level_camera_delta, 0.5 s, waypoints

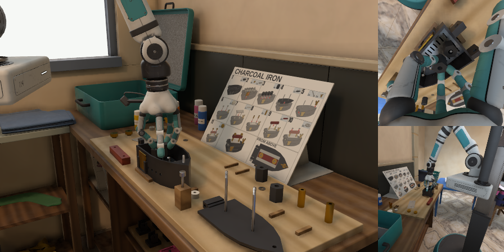R -77 323 922, 5 100 2, 93 -5 37, 26, tips 0 -23 146, 113 -37 129, 11 15 148, -12 17 150, -113 -37 129. Base. Camera 428, 0 29 96, 100 1 0

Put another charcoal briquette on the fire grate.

R500524500500500500485t500505498i500501501m498498499r503496498l500500500 B500500500
